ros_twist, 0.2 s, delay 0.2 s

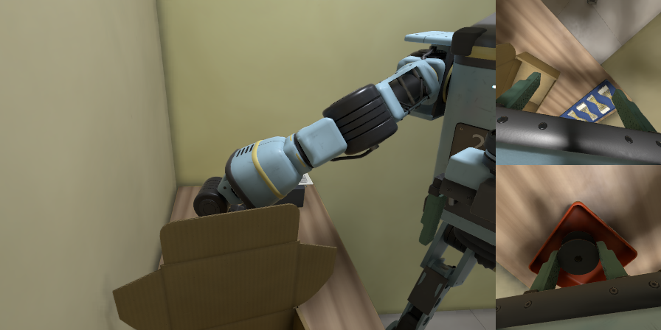R 549 -356 43, 0 0 -100, -61 80 0, 55. L 429 51 336, 0 1 -100, 0 100 1, 110. Camera 813 119 602, -53 -72 -45, -81 59 1

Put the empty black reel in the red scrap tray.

right_twist: {linear: {x: 0.000, y: 0.000, z: -0.003}, angular: {x: 0.00, y: 0.00, z: 0.00}}
right_gripper: {position: 0.066}
left_twist: {linear: {x: 0.000, y: 0.000, z: 0.000}, angular: {x: 0.00, y: 0.00, z: 0.00}}
left_gripper: {position: 0.110}
